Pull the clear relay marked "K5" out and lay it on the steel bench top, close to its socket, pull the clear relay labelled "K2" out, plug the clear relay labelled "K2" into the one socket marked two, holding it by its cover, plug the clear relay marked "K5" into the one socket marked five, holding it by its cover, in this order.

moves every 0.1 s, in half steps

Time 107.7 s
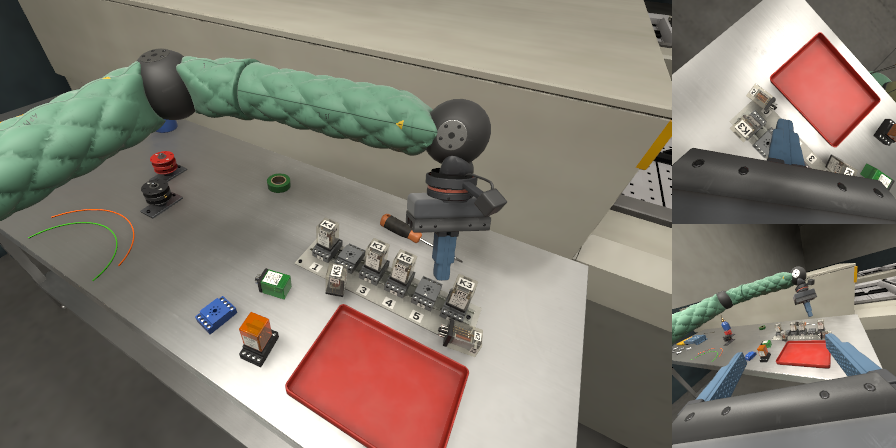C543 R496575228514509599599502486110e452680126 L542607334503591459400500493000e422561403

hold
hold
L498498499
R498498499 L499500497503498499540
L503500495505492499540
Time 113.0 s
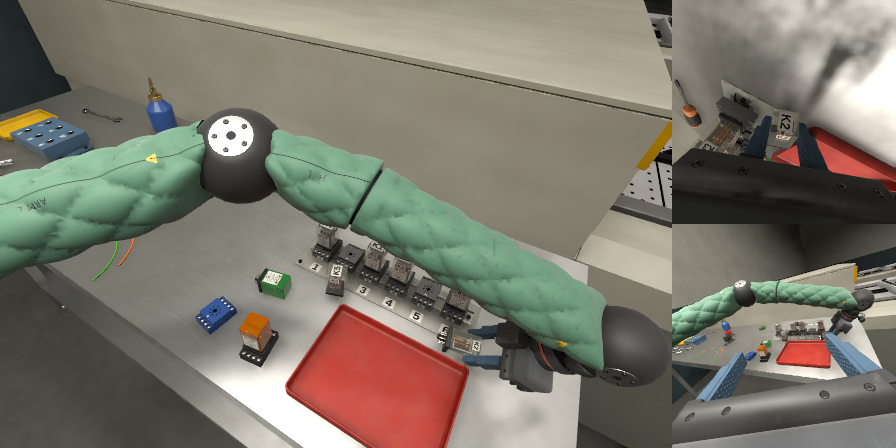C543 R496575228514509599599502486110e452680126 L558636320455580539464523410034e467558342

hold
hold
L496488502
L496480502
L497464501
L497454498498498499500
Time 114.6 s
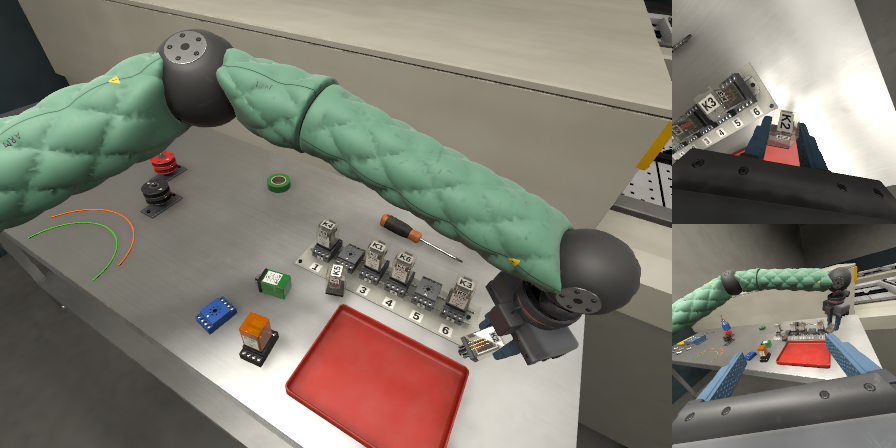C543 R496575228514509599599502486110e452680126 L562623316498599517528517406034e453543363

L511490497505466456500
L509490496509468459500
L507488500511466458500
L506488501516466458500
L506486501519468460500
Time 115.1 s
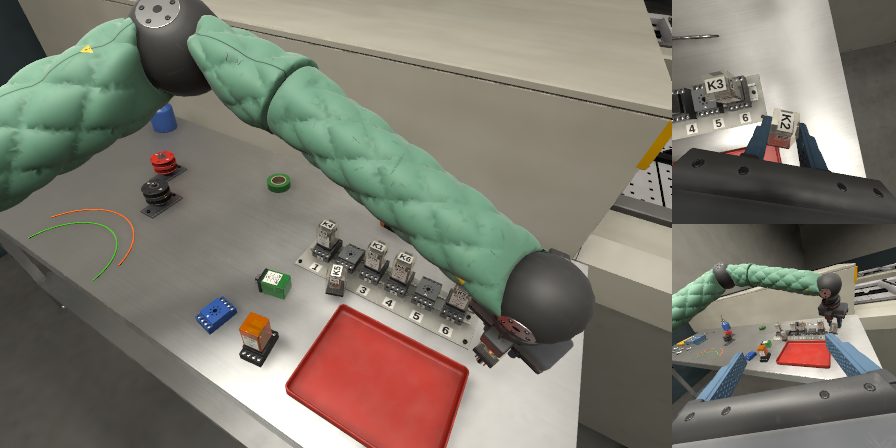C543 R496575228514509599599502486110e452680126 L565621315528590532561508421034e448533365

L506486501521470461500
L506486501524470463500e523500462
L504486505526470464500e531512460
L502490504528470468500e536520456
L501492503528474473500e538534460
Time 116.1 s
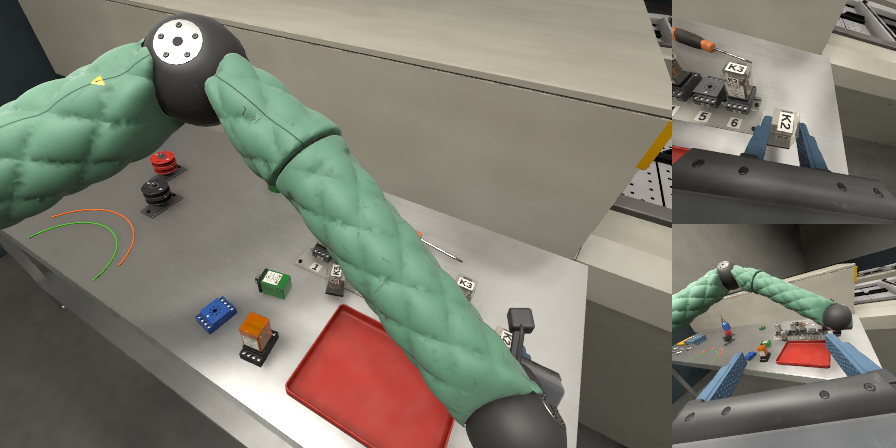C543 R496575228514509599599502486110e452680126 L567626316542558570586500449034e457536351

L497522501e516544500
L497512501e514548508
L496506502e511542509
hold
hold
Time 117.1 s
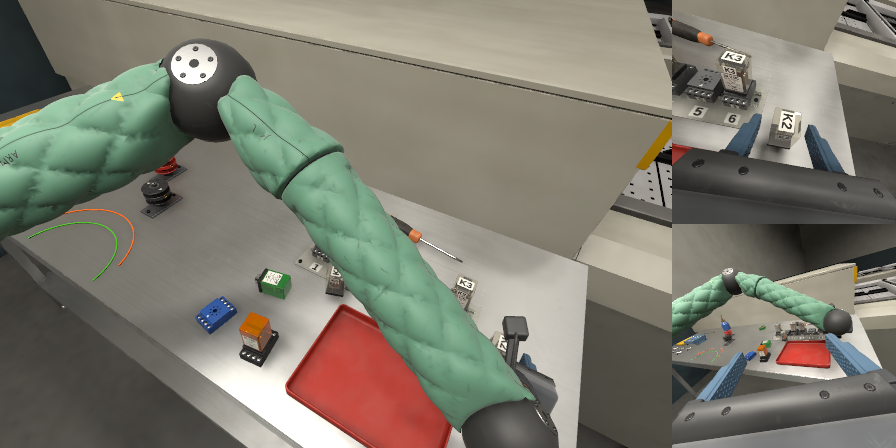C543 R496575228514509599599502486110e452680126 L567629316541557571586500450061e458543354

hold
hold
hold
hold
hold
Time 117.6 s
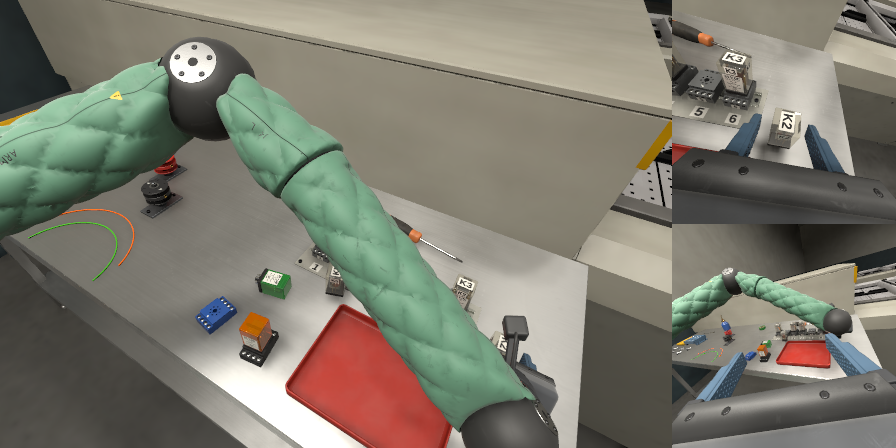C543 R496575228514509599599502486110e452680126 L567629316542557571586500449061e458542354

hold
L497488501
L497476501
L496458502
L496444502500502500500
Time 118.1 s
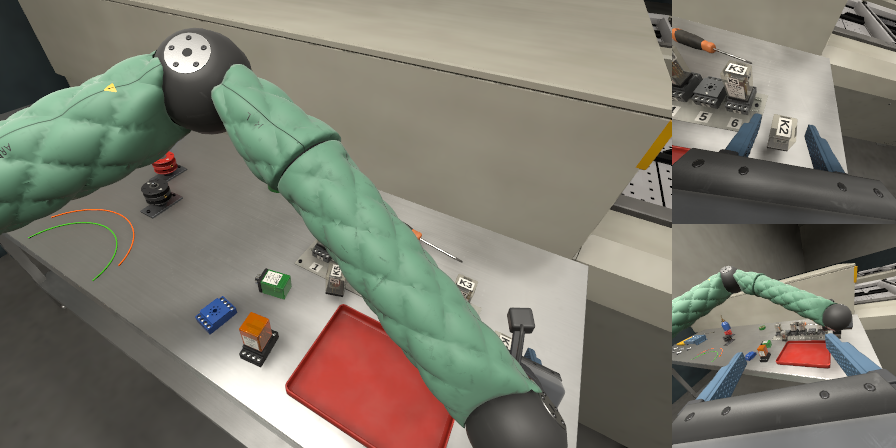C543 R496575228514509599599502486110e452680126 L567624316542557571586500449061e457540354

L499440502497510501500
L502448501493520503496
L503466502489534507500
L504482500488544509500e467496550
L504494500487552513500
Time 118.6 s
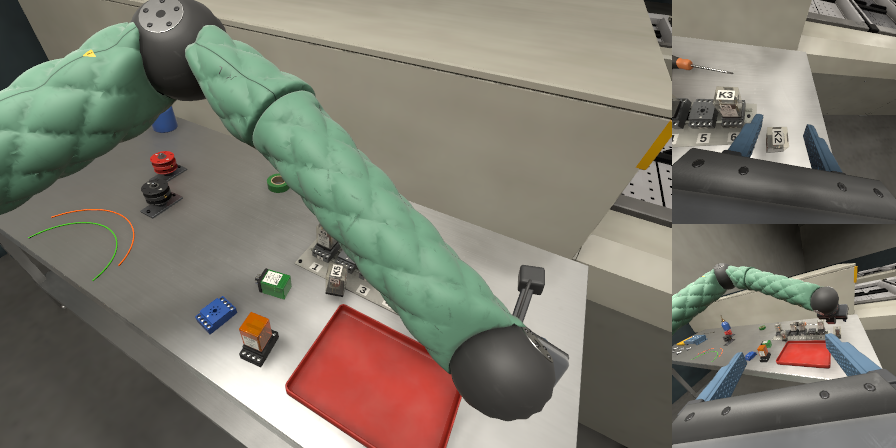C543 R496575228514509599599502486110e452680126 L568614316555565552569500428057e449534364

L505498496488558516500
L502500497488560516500
L501502498490558517500e471526552
L499502497491558518500
L499500497493558519500
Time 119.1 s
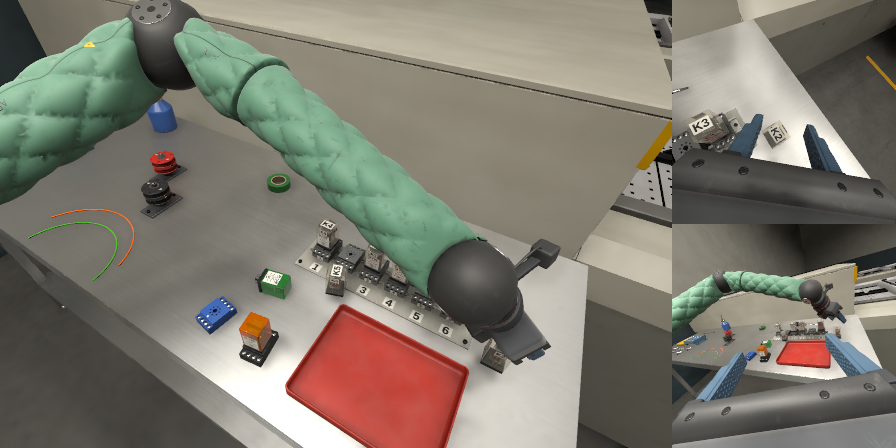C543 R496575228514509599599502486110e452680126 L569614315561578514522500402057e438537380

L498502499496558519500
L496500500498560520500
L495500501500558519500
L495500501502558520500
L495500501504552516500e518540497
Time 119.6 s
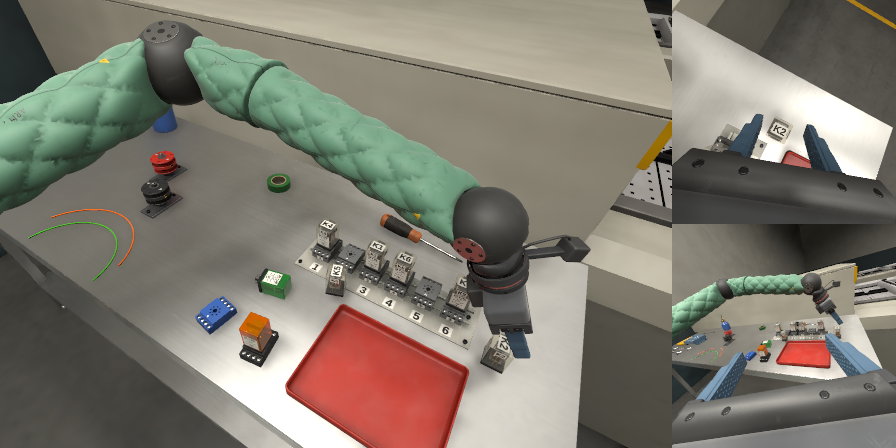C543 R496575228514509599599502486110e452680126 L569615315547587487474500403057e436546387

L495500501505544515500
L493498500504532509500
L495498501503522507500
hold
L497496501
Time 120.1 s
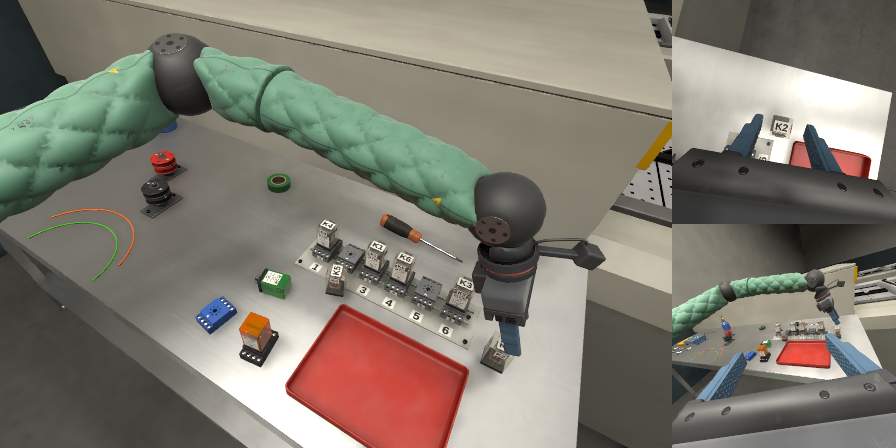C543 R496575228514509599599502486110e452680126 L568616315535591479450500414057e438550386

hold
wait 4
L497504501
L498512499
L500524500500502500500
L500534500
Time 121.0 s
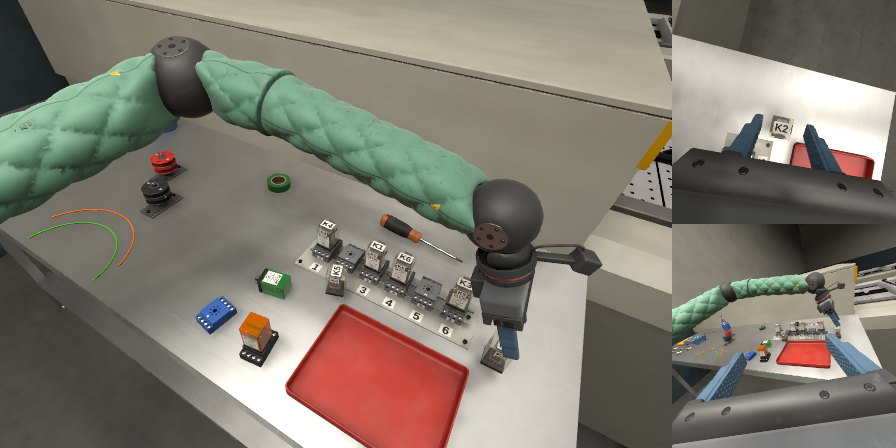C543 R496575228514509599599502486110e452680126 L568619315535591479449500414057e438552386

L500544500
L498546499
L497540501
L497534501
L497522501
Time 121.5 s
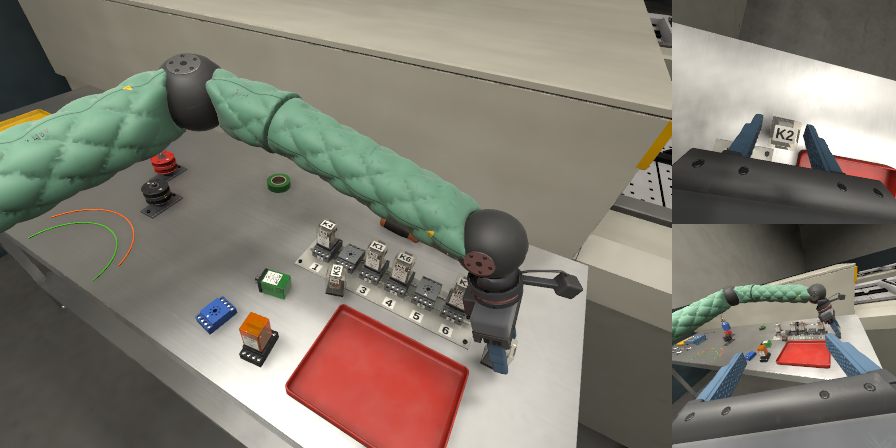C543 R496575228514509599599502486110e452680126 L569630315535591479449500414057e440558387

L497514501
Le511508490
hold
hold
L497496501500500500460
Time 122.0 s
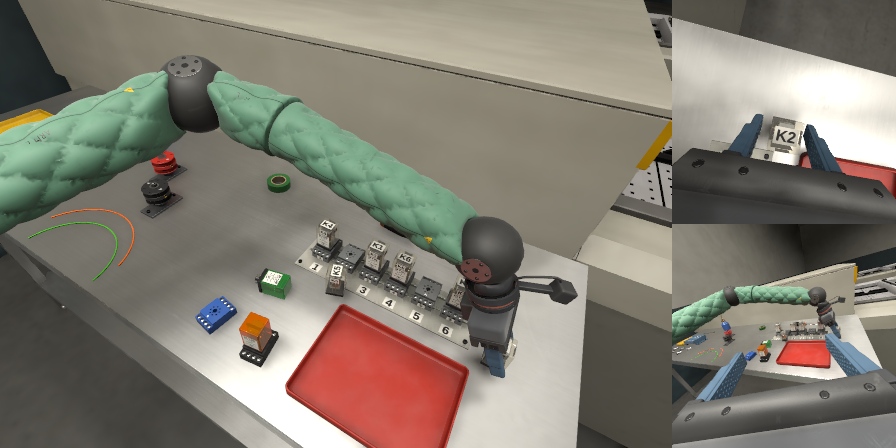C543 R496575228514509599599502486110e452680126 L569633314535591479449500414057e440558386

L497496501500500500460
L497498501500500500460
L497498501500500500465
hold
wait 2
L497488501
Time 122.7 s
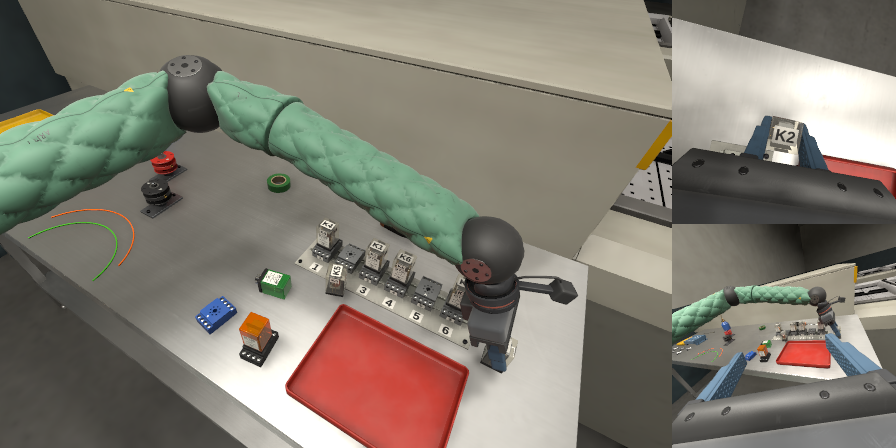C543 R496575228514509599599502486110e452680126 L569632315535591479449500414035e440558386

L497478501
L497458501
L497444501501498498500
L499428502501492498500
L496424502500482500500
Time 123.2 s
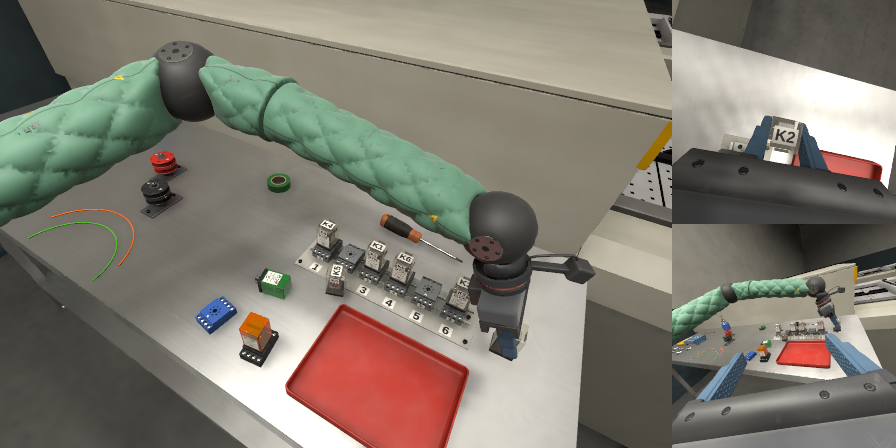C543 R496575228514509599599502486110e452680126 L569619315536591481453500412035e439553386

L491424511500470500500e498458487
L480436521500460500500e489448491
L463454538500452500500
L445468553500448500500
L432484566500446500500
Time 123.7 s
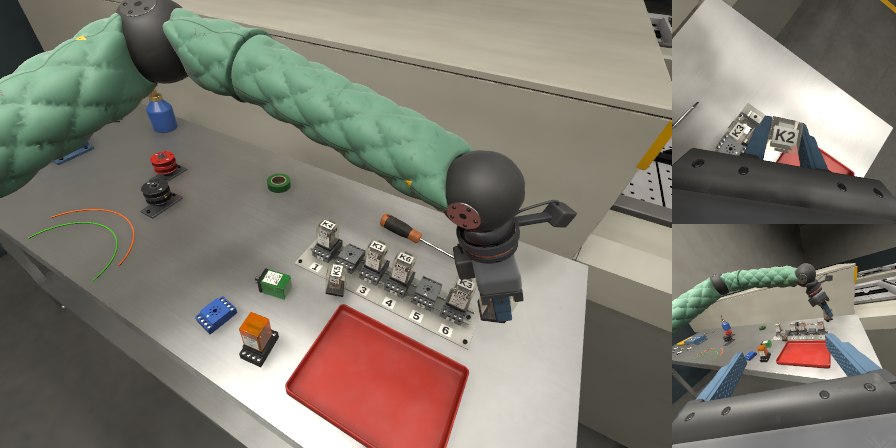C543 R496575228514509599599502486110e452680126 L562608322541591495487500401035e430538389

L422492575500446500500
L420498575499450502500
L417498576499448502500e449480530
L417498576501448503500
L418496574502450501500
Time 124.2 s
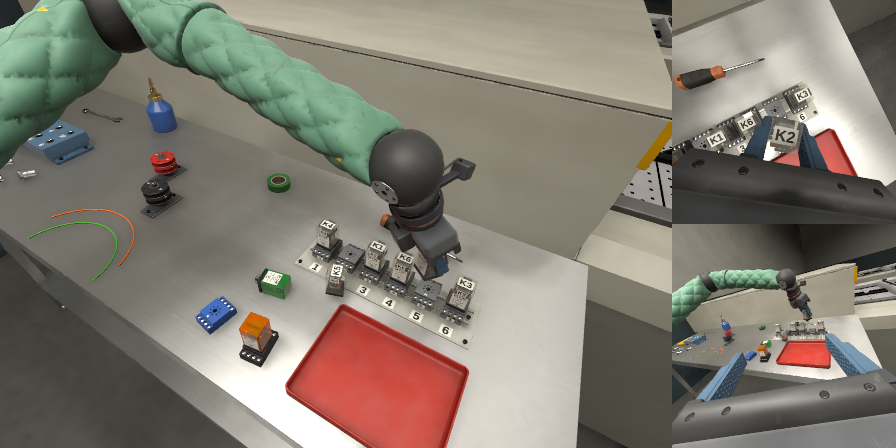C543 R496575228514509599599502486110e451680126 L539607344538591516539500408035e413531399

L415498575502448501500
L416498573501448503500e455494524
L415500575501448503500e455514532
L418498570500450500500e456534539
L430508563500456500500
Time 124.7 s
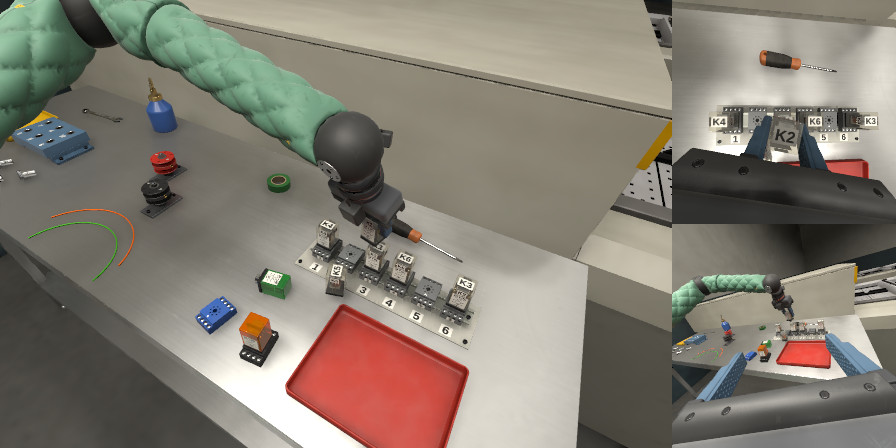C543 R496575228514509599599502486110e452680126 L518607363527591531576499436035e397533409

L441516551501464503500
L459530534501474503500
L475538518502484501500
L489544507
L495540501
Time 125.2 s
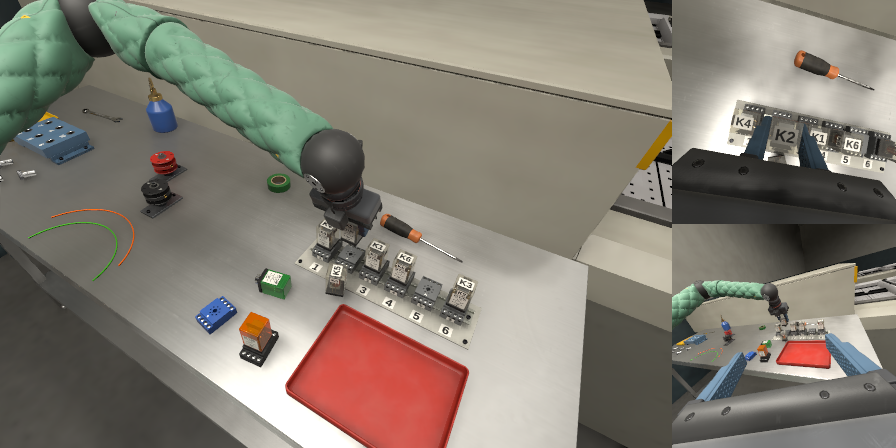C543 R496575228514509599599502486110e452680126 L510617370520591536586501449035e392538414

L497528498
L498514496e513518501
L499504497e513518501
Le513510498
hold
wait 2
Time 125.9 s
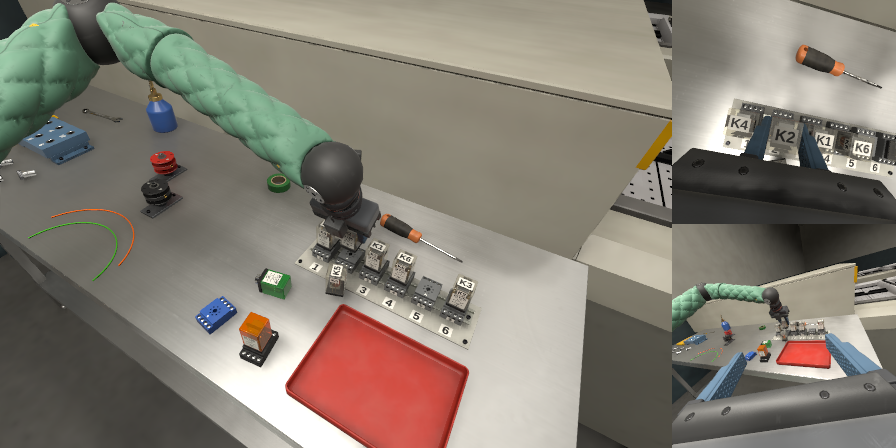C543 R496575228514509599599502486110e452680126 L510621370521591536586500449035e393541414

hold
L498496496
hold
L499496497
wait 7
L498504499
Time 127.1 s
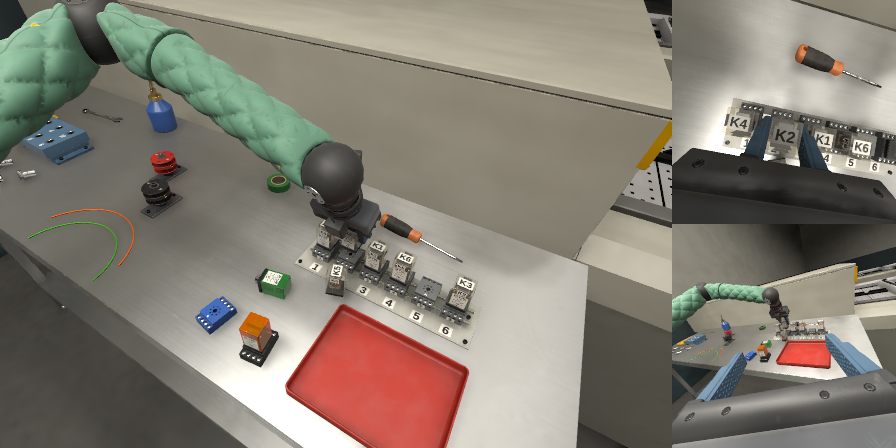C543 R496575228514509599599502486110e452680126 L510621370521591536586500449035e393541414

L496510500497500501500
L496512500
L497508501
L498506499
L499504497
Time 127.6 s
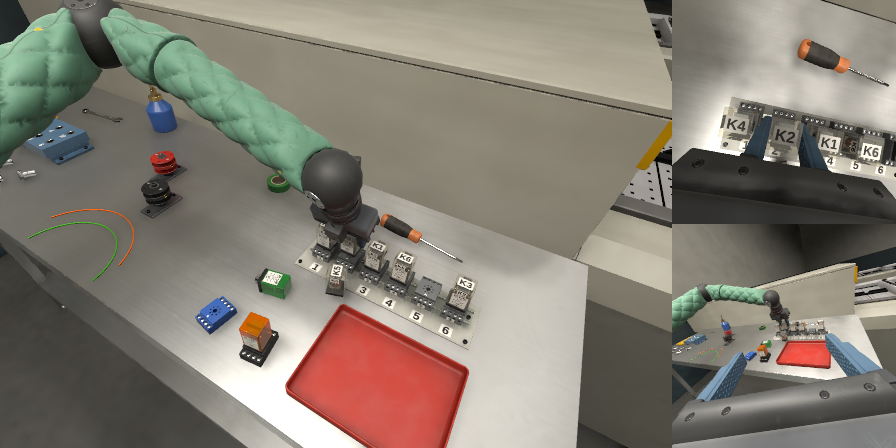C543 R496575228514509599599502486110e452680126 L510625370520592535586500449035e393543415

L499502497
L501502498
L500504500
L497506501
hold
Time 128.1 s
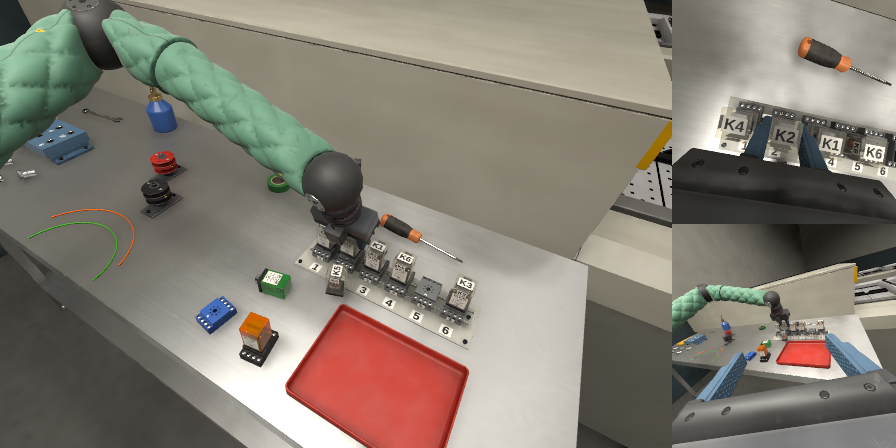C543 R496575228514509599599502486110e451680126 L510626370520592534586500449035e394544415

L497502498
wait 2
L498502499
hold
L498502499500500500500
L498508499
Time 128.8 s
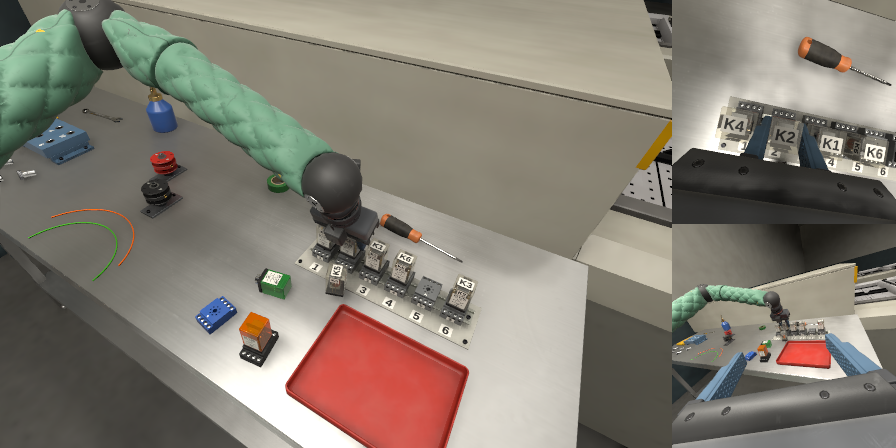C543 R496575228514509599599502486110e452680126 L510626370520591535586500449035e394544415

L498516499
L498522499
L498528499
L498532499e516510496
L498536499
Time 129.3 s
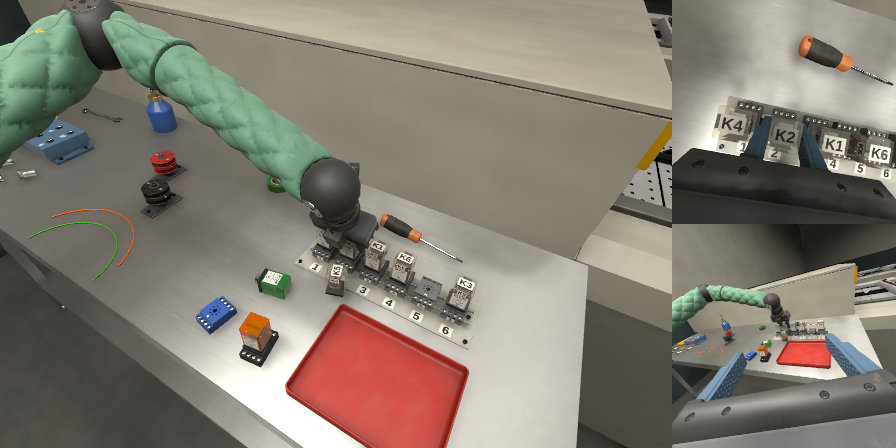C543 R495575228514509599599502486110e451680126 L510628370521591536586500449035e395544415

L498536499
hold
L497524501
L497516501
L498506499
L497498498
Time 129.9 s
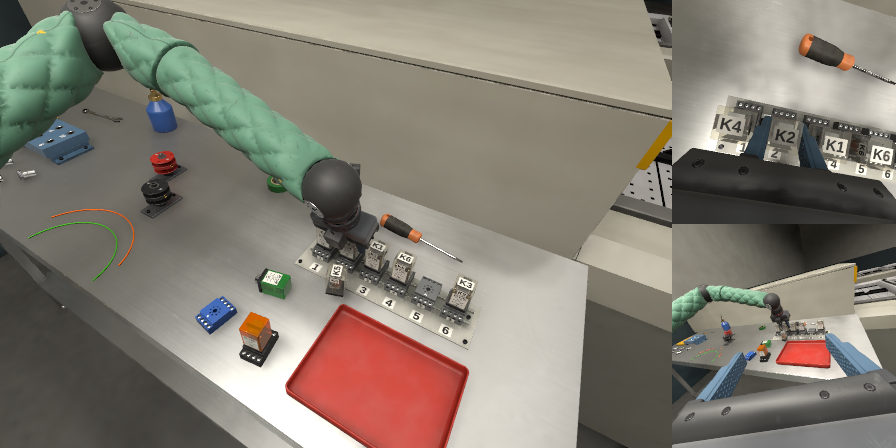C543 R496575228514509599599502486110e451680126 L510628370520591535586500449035e395544415

L497494498
L497490498
L498490496
hold
hold
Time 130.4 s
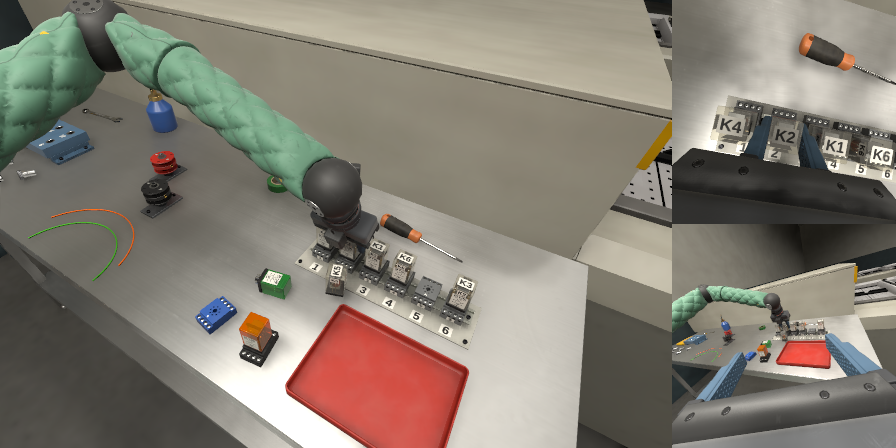C543 R496575228514509599599502486110e452680126 L510628370520591535586500449034e394544415

R498498496
L498490496500500500510
L498490496500500500506
hold
L497498498
hold
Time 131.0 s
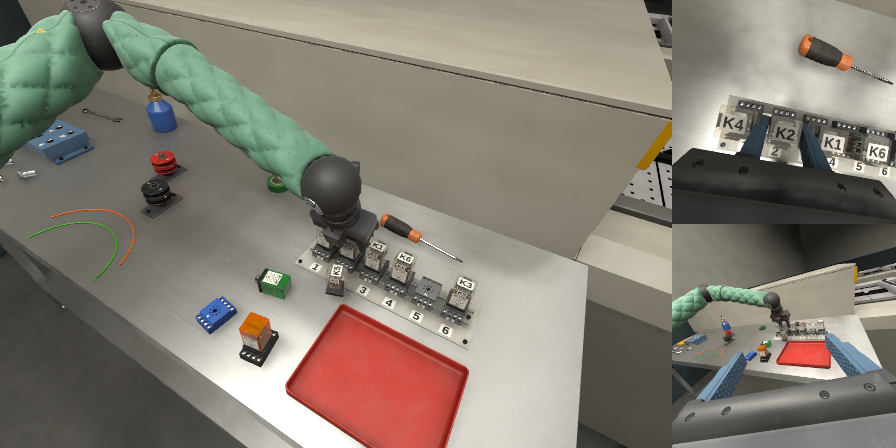C543 R495575228514509599599502486110e452680126 L510627370520591535586500449040e394544415

hold
hold
hold
L497488498
L498478499
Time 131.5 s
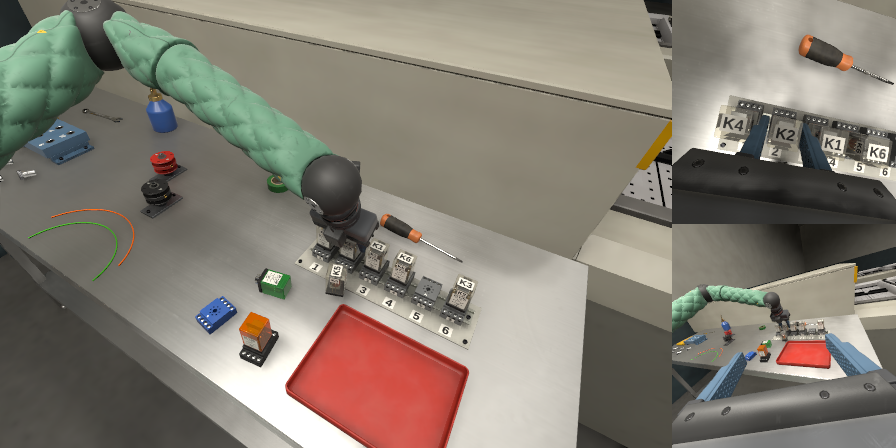C543 R496575228514509599599502486110e452680126 L510626370520591535586500449040e394544415

L498462499e507486492
L498450496e502480492
L497442493500498500500e502480492
L495444490503494499517e509482489
L490458478504488498500e518480485
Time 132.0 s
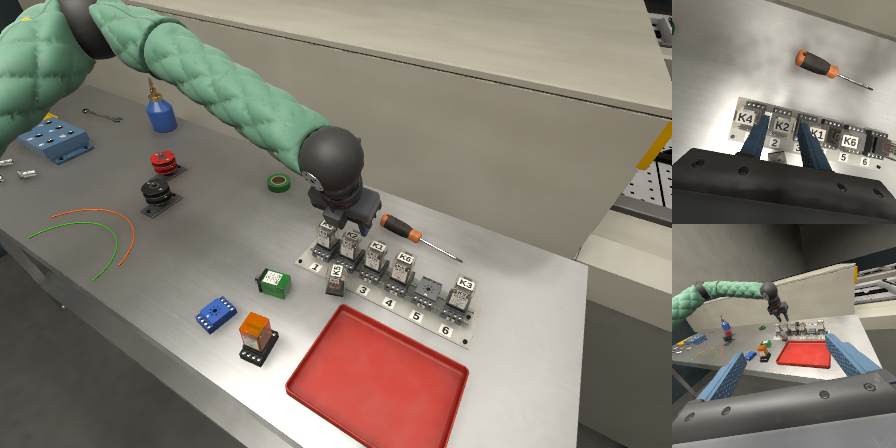C543 R496575228514509599599502486110e452680126 L509615369520591536587500451040e392539414

L485476463504482498500e528480480
L478496452505476499500
L475508445508472498500
L476512446508474498500
L478510454505476499500
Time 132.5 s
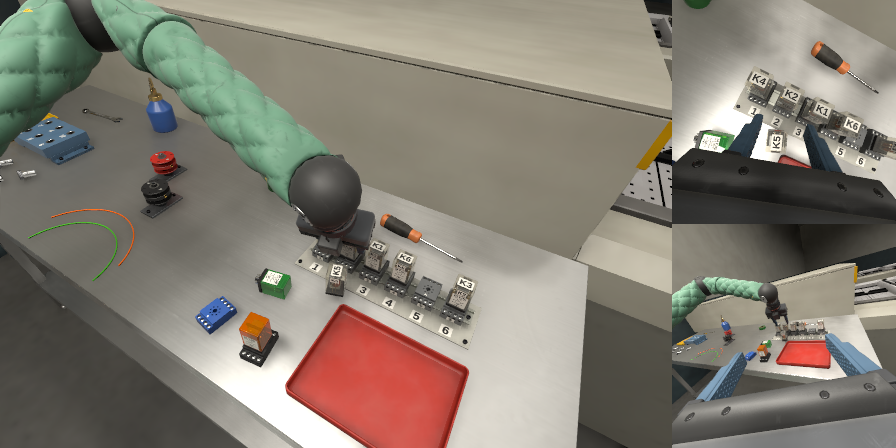C543 R496575228514509599599502486110e452680126 L504614357514589544596500470057e400534408

L483508466504482498500
L487504478503490499500
L492500490
L498498496500498500500
L498498499
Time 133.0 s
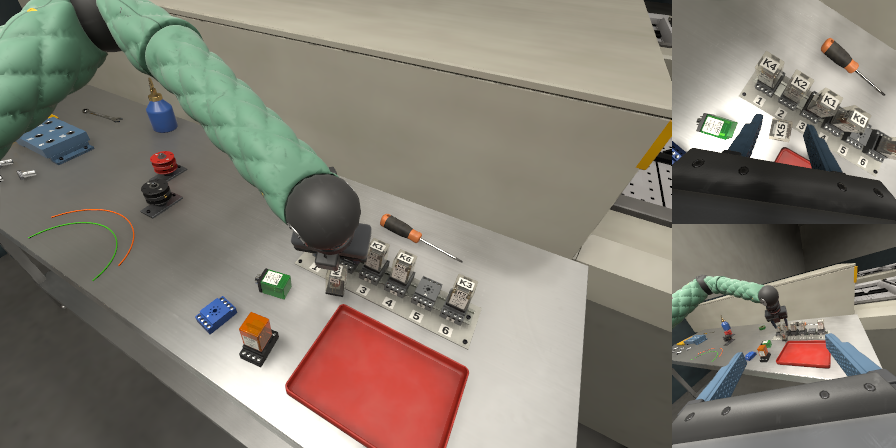C543 R496575228514509599599502486110e452680126 L502615352510587547598500480057e404533406

hold
hold
hold
hold
L497498501
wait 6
L497504501
L499512502
L499524502e519508492
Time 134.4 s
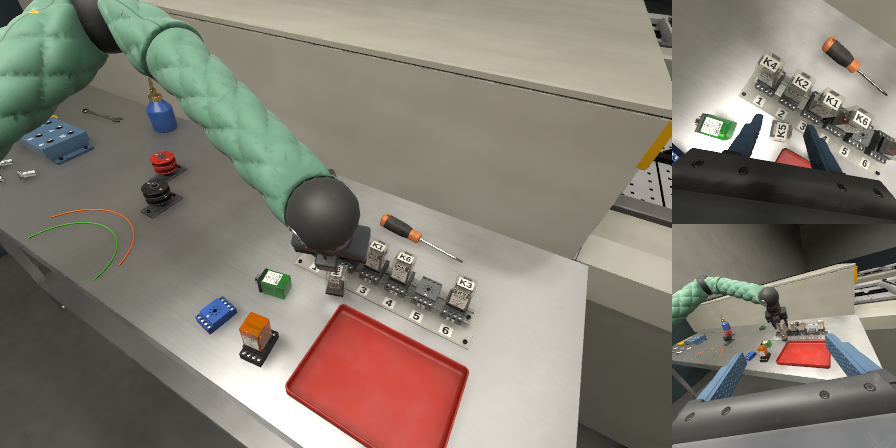C543 R496575228514509599599502486110e452680126 L502617352510588547598500480057e404534406

L498532499
L498540499502502501500
L498544499
L498540499500500500500
L497534501
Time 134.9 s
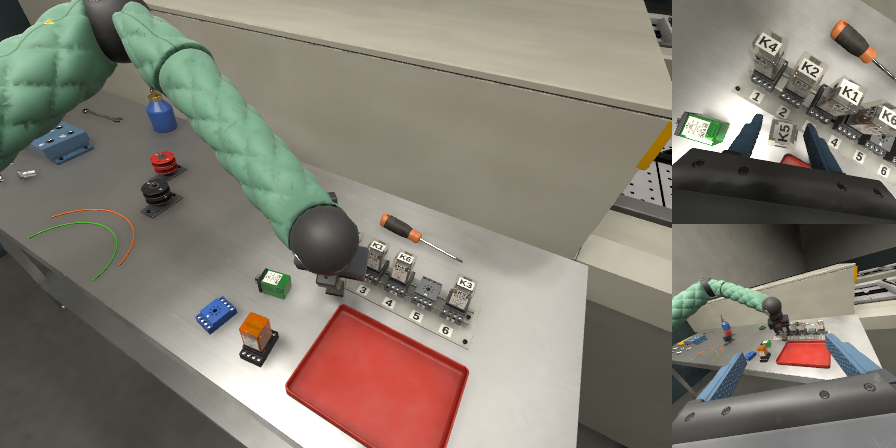C543 R496575228514509599599502486110e452680126 L502628352510587548598501479057e407538406

L497522501
L498514499
hold
L498498499
L498496499500500500460
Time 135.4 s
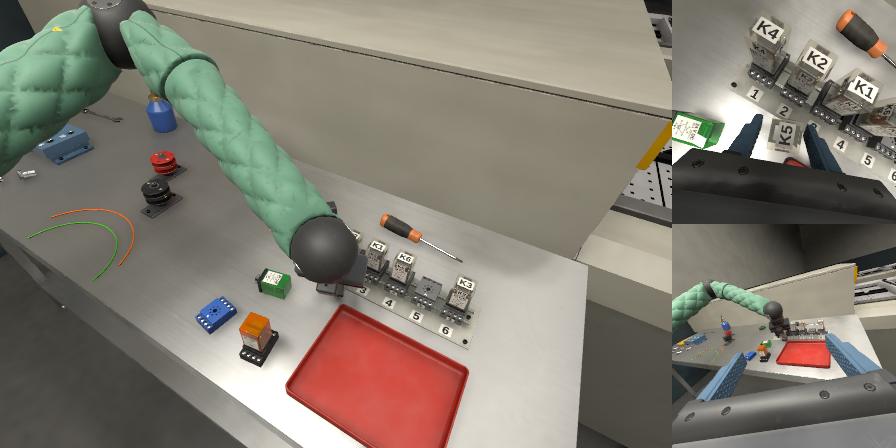C543 R496575228514509599599502486110e452680126 L502632353510587548598500479057e408540406

L498498499500500500460
L498498499500500500460
L497496501500500500460
L497496501500500500490
L498496499500500500490
L498496499500500500490
hold
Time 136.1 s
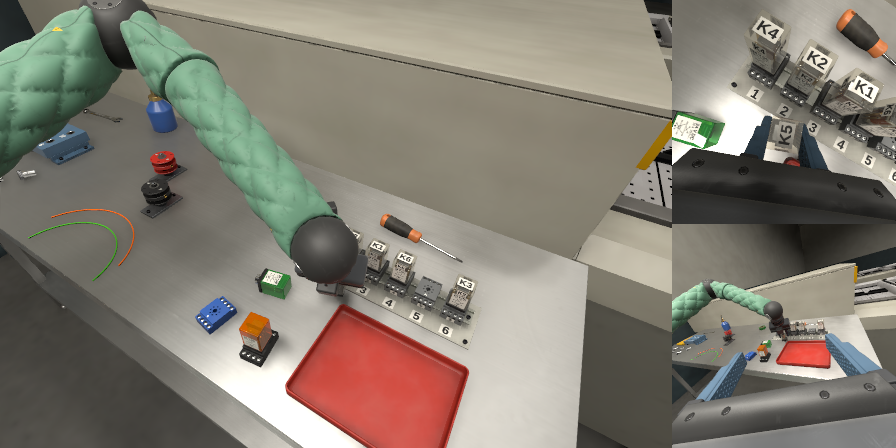C543 R496575228514509599599502486110e452680126 L502632353509587548598501479035e409540406

hold
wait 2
L498488499
L498476499e503488495
L498458499
L498442499500502500500
